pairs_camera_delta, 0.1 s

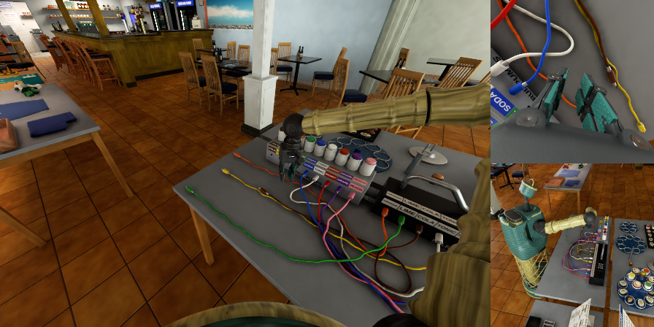R 178 49 770, 1 78 62, -100 1 0, 26. Base. Camera 1425, 0 -78 -62

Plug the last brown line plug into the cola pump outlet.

position x=-18 y=+4 z=-4 rotation rx=+0.0 ry=-7.3 rz=-5.3
